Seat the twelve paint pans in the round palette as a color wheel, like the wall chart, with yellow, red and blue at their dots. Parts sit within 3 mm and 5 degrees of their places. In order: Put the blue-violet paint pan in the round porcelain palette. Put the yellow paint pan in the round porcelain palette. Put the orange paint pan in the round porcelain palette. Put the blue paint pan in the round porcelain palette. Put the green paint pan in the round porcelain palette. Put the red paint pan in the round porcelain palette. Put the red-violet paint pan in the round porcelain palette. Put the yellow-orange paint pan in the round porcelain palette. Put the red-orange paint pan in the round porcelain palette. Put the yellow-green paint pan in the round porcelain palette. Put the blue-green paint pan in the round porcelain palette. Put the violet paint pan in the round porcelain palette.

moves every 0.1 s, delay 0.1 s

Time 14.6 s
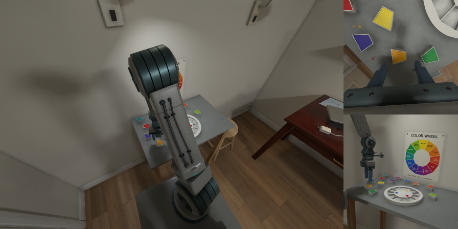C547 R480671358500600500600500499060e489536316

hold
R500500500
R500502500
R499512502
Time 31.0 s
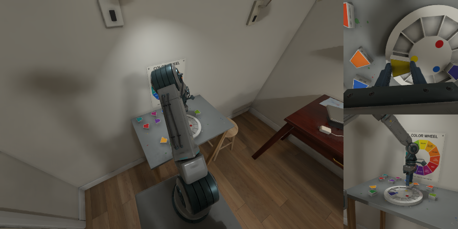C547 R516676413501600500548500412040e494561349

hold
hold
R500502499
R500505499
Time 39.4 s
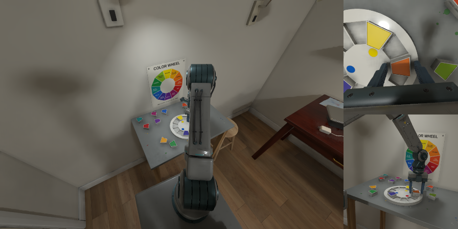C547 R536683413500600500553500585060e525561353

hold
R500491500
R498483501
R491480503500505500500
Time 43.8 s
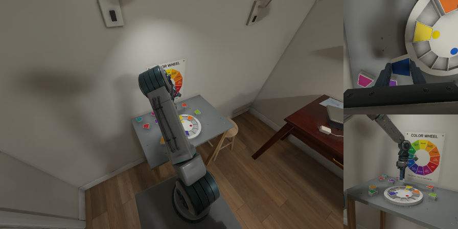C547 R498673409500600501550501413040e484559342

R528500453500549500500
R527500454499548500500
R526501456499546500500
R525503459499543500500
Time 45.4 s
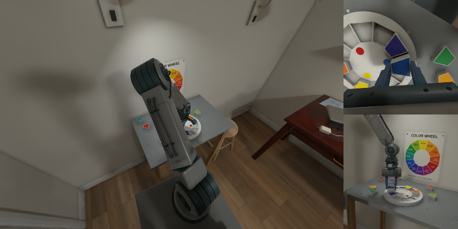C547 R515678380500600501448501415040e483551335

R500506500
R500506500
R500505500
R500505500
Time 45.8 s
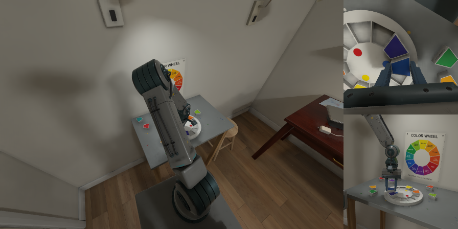C547 R515681380500600501448500415040e483553336

R500505500
R500505500
R500504500500500500520
hold
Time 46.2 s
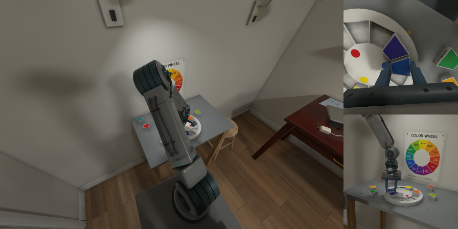C547 R515683380500600501448501415041e483554337

hold
hold
hold
hold
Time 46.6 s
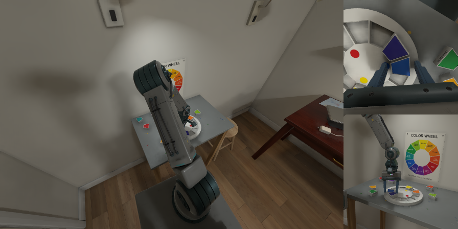C547 R515683380500600501448501415060e483554338

R500491500
R499483499500501500500
R496481493500505500500
R491486485500511500500
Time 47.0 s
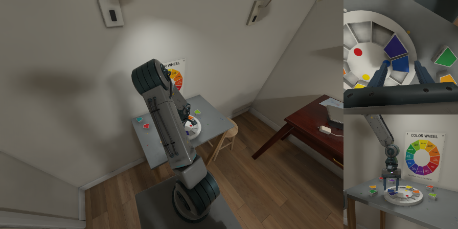C547 R514678379500600501445501416060e482551334

R485491474500519500500
R479494466500525500500
R476498461500529500500
R478503462500528500500
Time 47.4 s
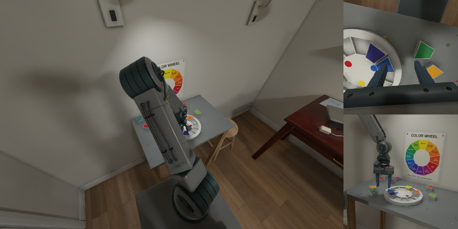C547 R506675367500600501421500439060e477546323

R483507469499523500500e484499482
R488508478499516500500e487502490
R493506489500508500500
hold
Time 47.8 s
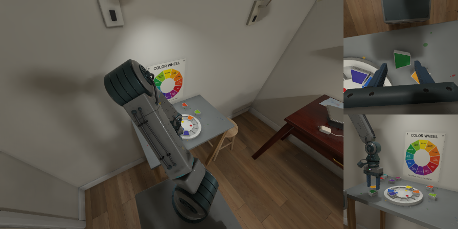C547 R501678357500600501408500460060e472545318

R501500500
hold
R500501500
R500506500
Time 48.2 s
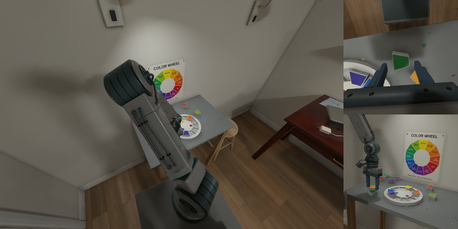C547 R501678357500600501408500460060e472545318

R500513500499500500500
R500516500
R500515500
R500509499
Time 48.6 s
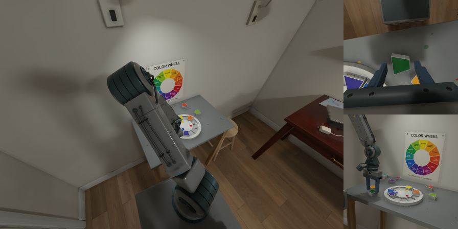C547 R501684357500600500408500460060e472549323

R500505499
hold
hold
hold
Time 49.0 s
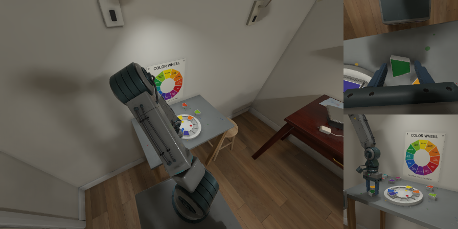C547 R501685357500600500408500460060e472550324

R500499500500500500473
hold
R500500500
hold
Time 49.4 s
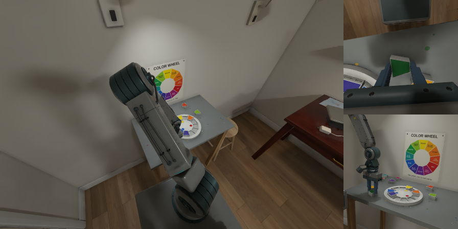C547 R500685357500600500409500460040e472550324

hold
hold
R500492500500500500504
R500482501500499500500
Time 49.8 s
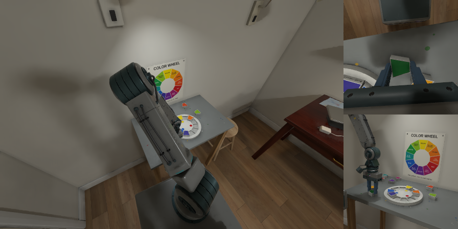C547 R501684356500600500408500460040e472549323

R501475505500491500500
R502474511500481500500
R502479519500467500500
R503486524500455500500
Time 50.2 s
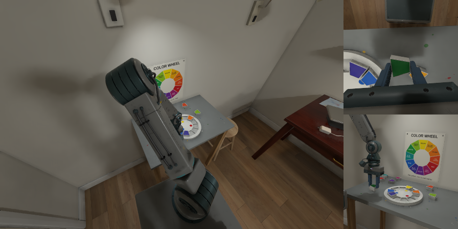C547 R501675360500600500417500444040e474544318

R503494528500447500500
R504499530500445500500
R504500530501444500500
R504500529501444500500
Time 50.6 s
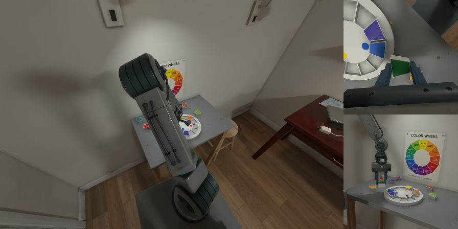C547 R502673371500600500479500402040e481543322

R504500530500443500500
R504500530500443500500e517506519
R504500530500443500500
R503500529500444500500
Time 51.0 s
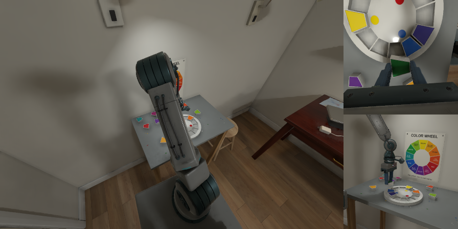C547 R505673385500600501565500424040e490545332

R503502528500446500500
R503504526500449500500
R503506521500460500500
R502507515500472500500
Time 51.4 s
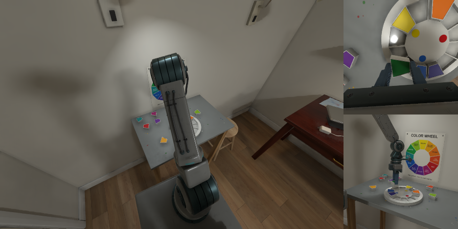C547 R506674395501600500599499484040e498548339

R501506507500485500500
hold
hold
hold
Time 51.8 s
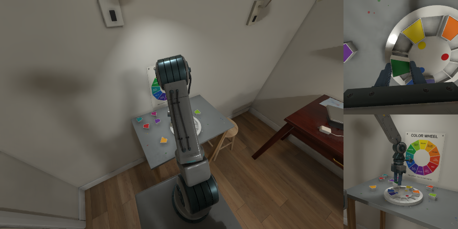C547 R506676397501600500600499497040e499550341

R500500500
R500502500
R499504500
R499506500
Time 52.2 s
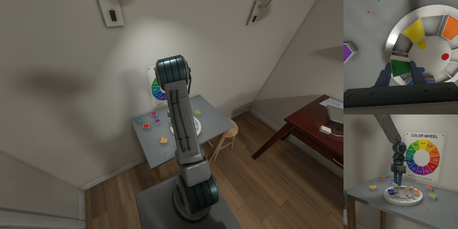C547 R506676397501600500600499497040e499550341

R500506500
R500506500
R500506500
R500506500
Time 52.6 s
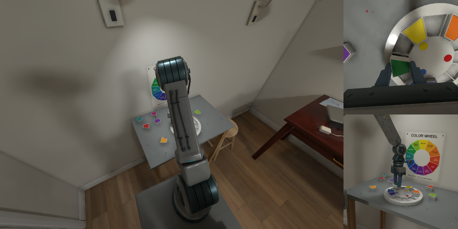C547 R506679397501600500600499497040e499552343

R500505500
R500505500
R500506500
R500506500
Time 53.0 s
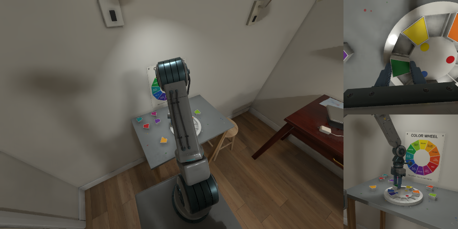C547 R506681397501600500600499497040e499553344

R500504500
R500502500500500500520
hold
hold
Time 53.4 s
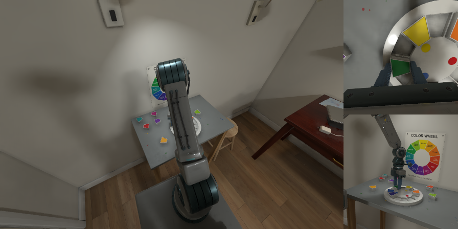C547 R506683397501600500600499497060e499554345

R500500500
hold
hold
R500491500
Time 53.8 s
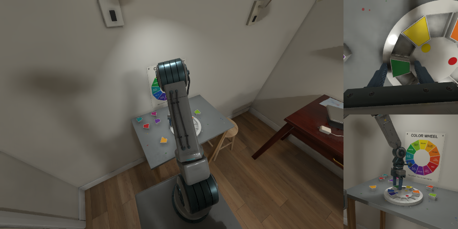C547 R506683397501600500600499497060e499554345

R499483500
R491481499500499501500
R480486498500498500500
R465491499500497500500
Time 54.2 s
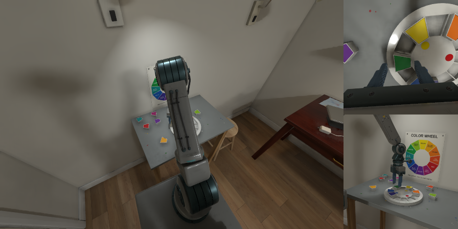C547 R502676397500600500600500498060e497550341

R453494498500497500500
R447497497500497500500
R444499497500496500500
R442500497500496500500
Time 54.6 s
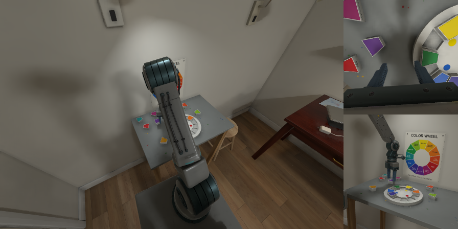C547 R481675396500600501600500503060e487551337

R442501496500496500500
R445502497500496500500
R449504497500496500500
R460507498
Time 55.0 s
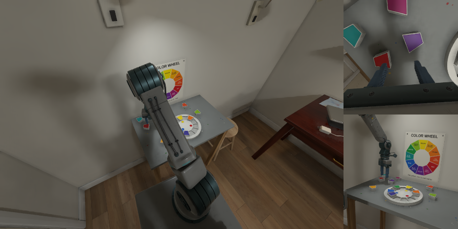C547 R458675395501600501600499509060e476555334

R472508498500498501500
R486505499
hold
R500500500
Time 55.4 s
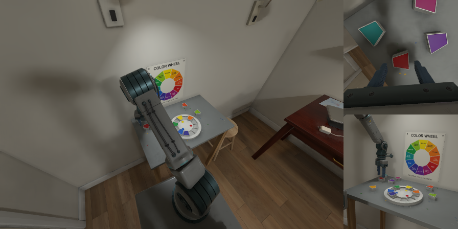C547 R451678394500600501599500511060e472558334

hold
R500501501
R501507501
R501513500e494508503
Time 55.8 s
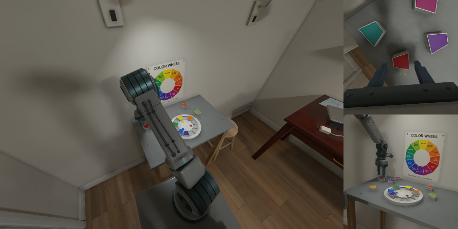C547 R451679395500600501599500511060e472559335

R501516500
R500515500500501500500
R500510500
R500505499
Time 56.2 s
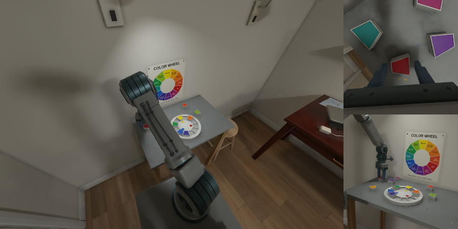C547 R451684395500600500600500510060e470562337

hold
hold
R500500500500500500473
hold
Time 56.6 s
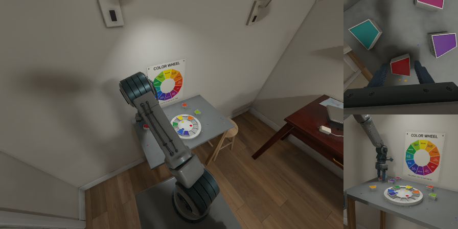C547 R451685394500600500600500510055e470562337

hold
hold
hold
hold
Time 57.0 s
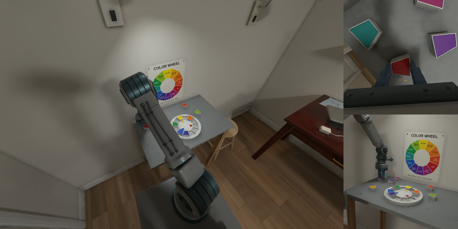C547 R451685394500600500600500510040e470563337

R500491500500500500504
R502482501
R511475500
R523474500500501500500
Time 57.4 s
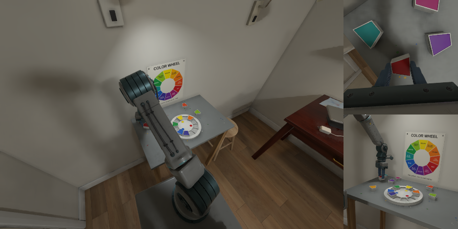C547 R452679394500600501600500510040e472559335

R541479501
R555487501500502500500
R564494501500503500500
R567498501500503500500
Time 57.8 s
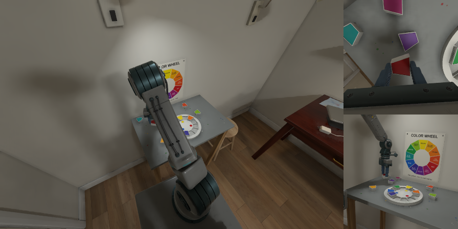C547 R473673395500600501600500507040e483551334

R568499501500503499500
R569500501500503499500
R569500501500503500500
R569500501500503500500
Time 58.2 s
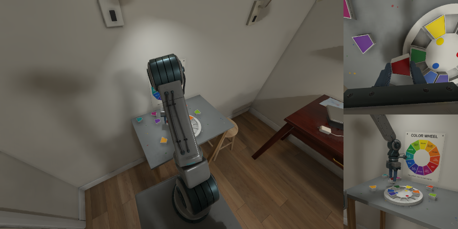C547 R502673395500600501600500503040e498547338

R568499501499503500500
R567500501500503500500
R565502501500503500500
R561504501500502499500
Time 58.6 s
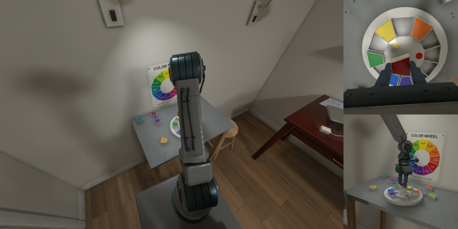C547 R526673395500600501600500499040e510547340

R548506501500502499500
R533508501
R517506500
hold
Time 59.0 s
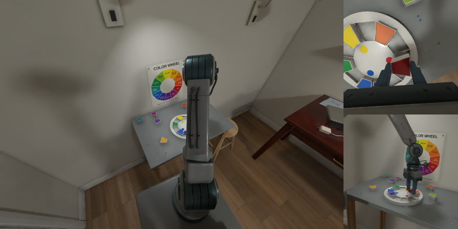C547 R545676396500600500600500497040e522550344

hold
hold
hold
R500502500
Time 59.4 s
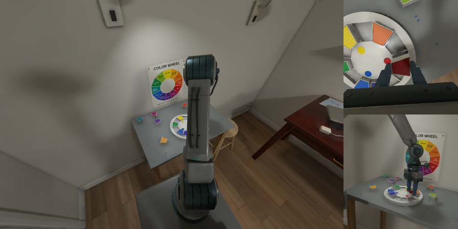C547 R545676396500600501600500497040e522550344

R499504500
R499506501
R500506500
R500506500
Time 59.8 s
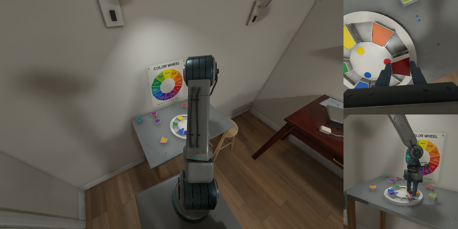C547 R545678396500600501600500497040e522551345

R500506500e499504504
R500506500e498504504
R500506500e500504503
R500506499e501504503
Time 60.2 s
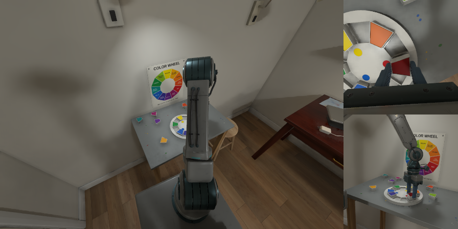C547 R545680396500600500600500497040e522553346

R500505500e501504503
R500505500e501503503
R500504500e501503503
R500503500500500501520e501502502
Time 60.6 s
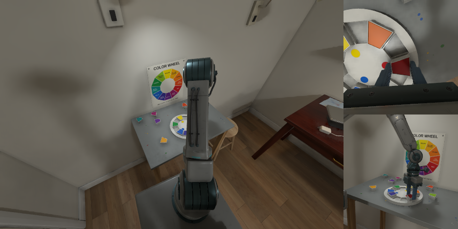C547 R545683396500600501600500497040e522554348

Re500501501
hold
hold
hold
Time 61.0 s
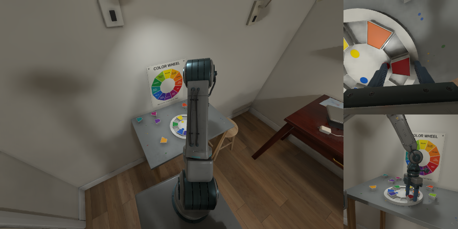C547 R545683396500600500600500497060e522554348

hold
R500491500
R499483501
R490481504
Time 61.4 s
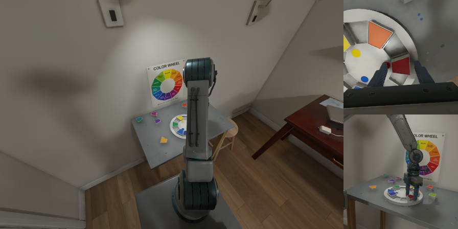C547 R544680396500600501600500497060e521552346

R479485507
R464489513500499499500
R453493518
R444497521500499500500
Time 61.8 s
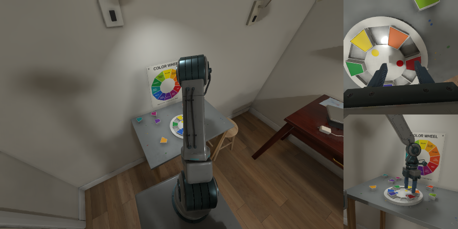C547 R531675401500600501600500498060e512551345

R441500522500499500500
R440500523500498500500
R439500523
R439500523
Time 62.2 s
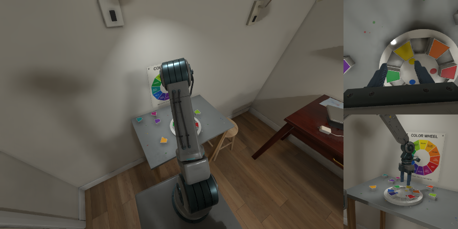C547 R506674410500600500600500500060e499556346

R440501523500499500500
R440501523500498500500
R440501522
R442502521501498501500
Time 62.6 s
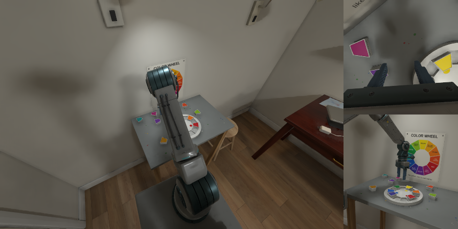C547 R481675420501600500600499501060e487565349

R446504520
R458507516
R471508511500499500500
R486505506
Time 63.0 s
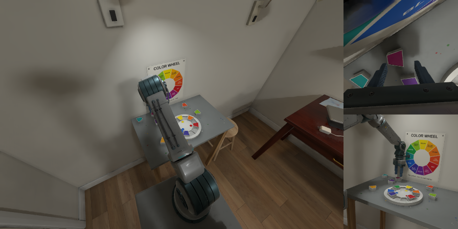C547 R463677426501600500600499503060e479575351

hold
hold
R500500500
R500501500
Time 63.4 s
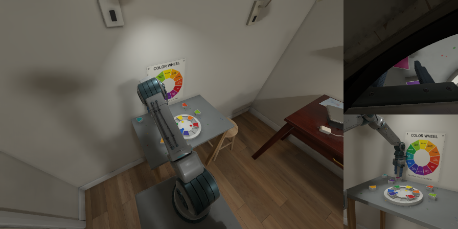C547 R462677427501600501600499503060e478576352

R500507500
R501513500
R501516500
R501514500
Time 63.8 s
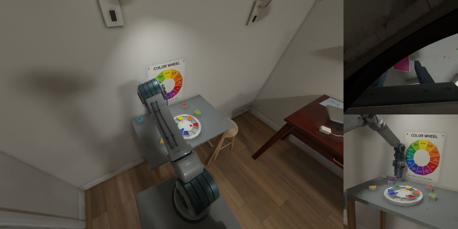C547 R462682427501600501600499503060e478578353

R500510500
R500505500
hold
hold
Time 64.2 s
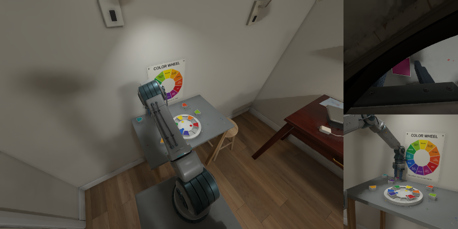C547 R462685427500600501600500503060e478580354

R500500500500500500473
hold
hold
hold
